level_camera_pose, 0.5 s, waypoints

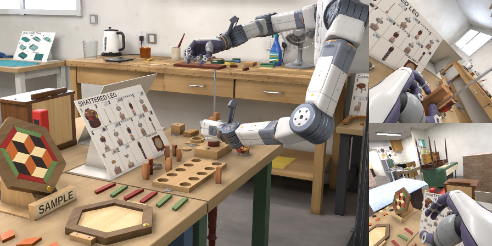R 39 212 1869, -33 61 -72, -94 -26 21, 30, tips 15 24 124, 23 69 126, 6 69 126, -10 40 66, -22 39 60. L 120 446 1870, 26 14 96, 97 0 -26, 11, tips 17 -27 107, 18 -63 108, 6 -44 68, -10 -41 60, -22 -40 54. Base. Camera 587, 0 23 97, 100 0 0
R510553717467561428406474521030t500500500i500500500m500500500r500500500l500500500 L530612717526514596597500474011t500500500i500500500m500500500r500500500l500500500 B500500500

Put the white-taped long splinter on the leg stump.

R517580712475587458418503556030l500500499 L530612717526514596597500474008t500499498i500503499
